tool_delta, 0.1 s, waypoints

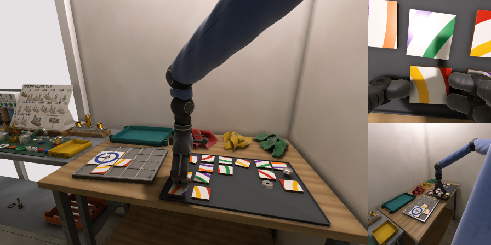R -5 376 551, 0 100 0, -20 0 -98, 46, tips 0 -35 159, 15 33 160, -15 33 160. Base. Camera 390, 0 29 96, 100 1 0

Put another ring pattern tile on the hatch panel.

R499500498500500500485t500504498i500497499m500497499 B500501500
